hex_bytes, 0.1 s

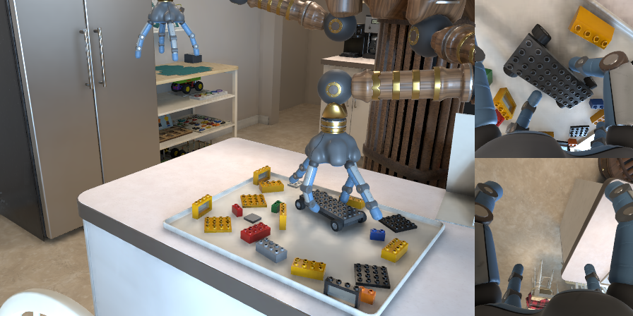R -255 206 1681, 0 100 0, 37 0 -93, 195, tips 0 -110 179, 109 0 179, 0 109 179, -109 0 179. L 234 481 999, 3 100 -5, 84 0 54, 73, tips 0 47 179, 143 0 160, 0 -46 179, -146 0 157. Base. Camera 1439, 0 35 94, 100 -1 0

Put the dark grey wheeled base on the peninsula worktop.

8008008008008008000008008008008008008008008008008008008008058088138008008009EF800800800800800800800800800800800800800800800
